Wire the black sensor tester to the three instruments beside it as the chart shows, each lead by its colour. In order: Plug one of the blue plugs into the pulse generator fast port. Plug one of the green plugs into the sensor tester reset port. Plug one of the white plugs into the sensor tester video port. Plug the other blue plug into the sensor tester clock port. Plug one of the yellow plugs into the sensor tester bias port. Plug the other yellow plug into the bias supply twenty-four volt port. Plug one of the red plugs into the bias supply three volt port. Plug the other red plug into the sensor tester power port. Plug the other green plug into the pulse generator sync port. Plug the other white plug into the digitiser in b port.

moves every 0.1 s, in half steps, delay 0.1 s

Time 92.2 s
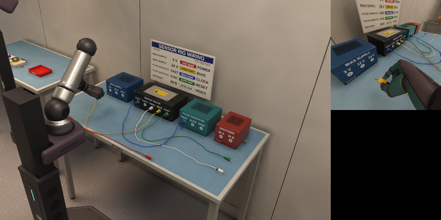C532 R399747683514581556597500475001t516535624i517558625m506545562r490543556l478542551e402640615

R593518519499544499500
R581528529497538500500
R564536541499528501500
R547534546500516500500
R536524544500508500500
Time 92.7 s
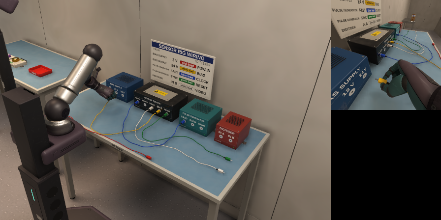C532 R419752688530582548585500447001t516535623i517558625m506545562r490543556l478542551e407650620

R524514532
hold
R504500504
hold
hold
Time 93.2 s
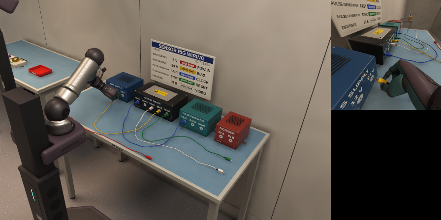C532 R424756694532582547583500444001t516535623i517558625m506545562r490543556l478542551e408656624

R503498503500502500500
R504496507499506501500
R504496510
R506498508
R507498507
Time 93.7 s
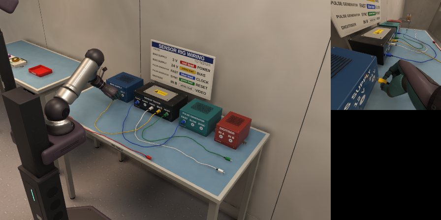C532 R425756696533583546581500442001t516535623i517558625m506545562r490543556l478542551e408657624

R507498507
hold
hold
Rt504514495
hold
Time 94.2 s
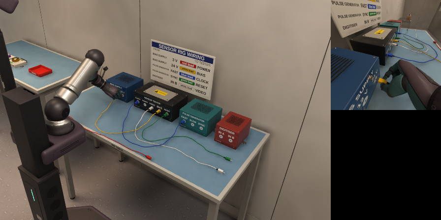C532 R426756697533583545581500442001t516535623i517558625m506545562r490543556l478542551e408658625

hold
R503498503500492500500t504523490i504476489m500500501r500500501l500500501
R506498506500486500500t505532484i506468482
R507498510500480500500t505533484
R506498511501480501500i507467482r500500499l501500500
